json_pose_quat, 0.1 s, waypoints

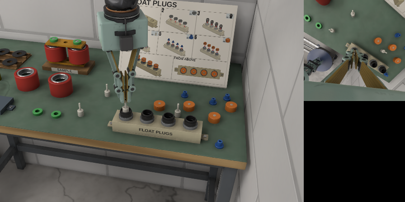R 697 -359 122, 0 0 -100, 42 -91 0, 4. Base. Camera -65 -571 661, 80 14 -58, 18 -98 2
{"arm": {"position": [0.697, -0.359, 0.122], "rotation": [0.000, 0.976, 0.217, 0.000], "gripper": 0.004}, "base": [0.000, 0.000, 0.000]}

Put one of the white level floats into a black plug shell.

{"arm": {"position": [0.697, -0.359, 0.114], "rotation": [0.001, 0.976, 0.217, -0.001], "gripper": 0.000}}
